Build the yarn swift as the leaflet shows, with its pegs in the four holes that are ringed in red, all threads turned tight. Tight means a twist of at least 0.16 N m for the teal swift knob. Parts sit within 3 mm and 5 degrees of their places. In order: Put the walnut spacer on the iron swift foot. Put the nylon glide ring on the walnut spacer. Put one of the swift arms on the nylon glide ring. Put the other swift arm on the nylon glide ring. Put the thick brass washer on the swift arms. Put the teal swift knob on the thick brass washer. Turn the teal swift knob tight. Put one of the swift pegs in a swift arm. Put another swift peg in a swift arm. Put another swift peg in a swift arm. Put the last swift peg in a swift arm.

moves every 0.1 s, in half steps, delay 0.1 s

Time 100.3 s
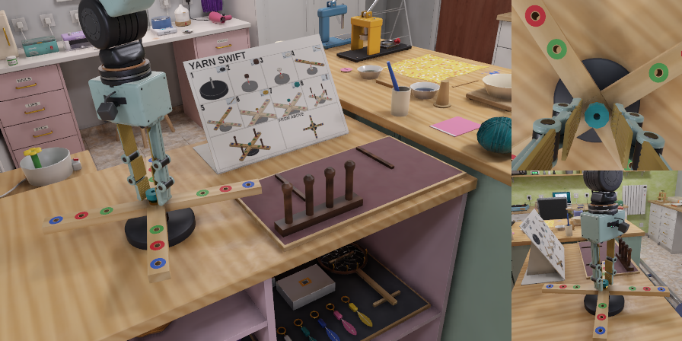C529 R439614441500600500412500547042e510456380

hold
R500500500500502500500
R500500500500522500500
R500500500500556500500
R500500500500578500500
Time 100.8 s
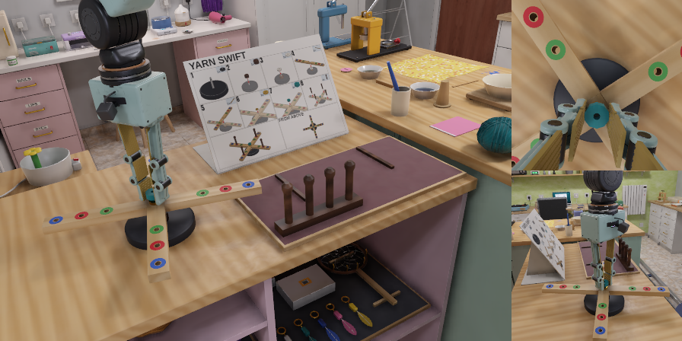C529 R439614441500600500415500552031e510456380

R500500500500582500500
R500500500500582500500
R500500500500584500500
R500500500500584500500
R500500500500584500500
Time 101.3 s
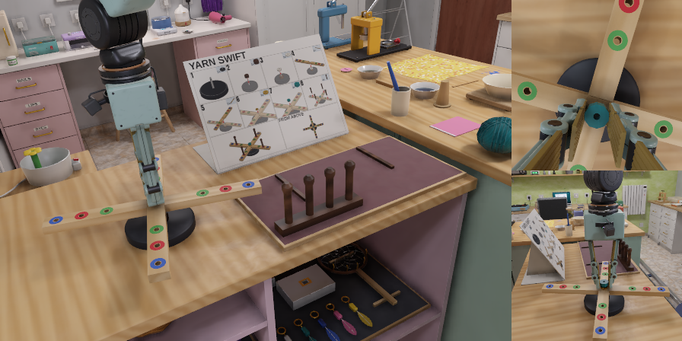C529 R439614441500600500473500596031e510456380

R500500500500582500500
R500500500500582500500
R500500502500584500500
R500498502500584500500
R500498502500584500500
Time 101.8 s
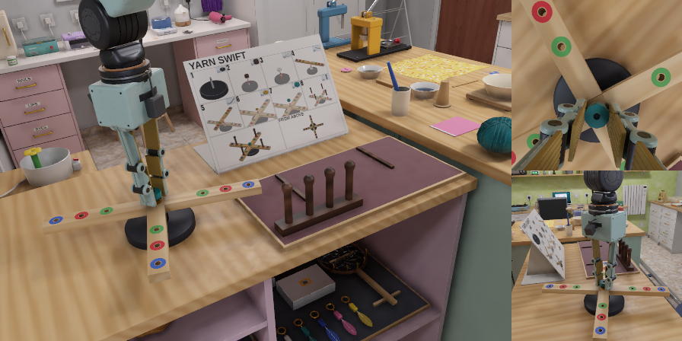C529 R439614441500600500548500588031e510456380

R500498502500584500500
R500498502500582500500
R500498502500582500500
R500498502500584500500
R500498502500584500500
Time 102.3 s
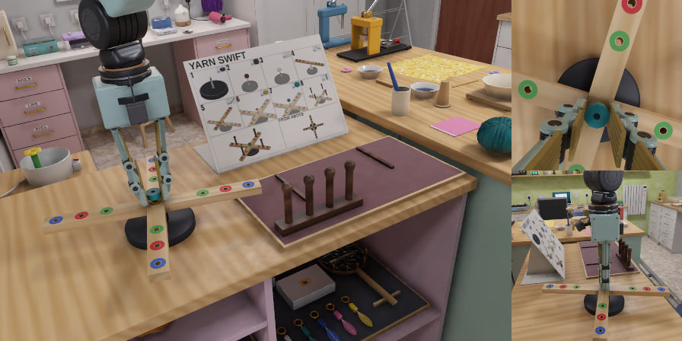C529 R439614441500600500596500529031e510456380

R500498502500584500500
R500498502500584500500
R500498500500584500500
R500498498500584500500
R500500498500584500500
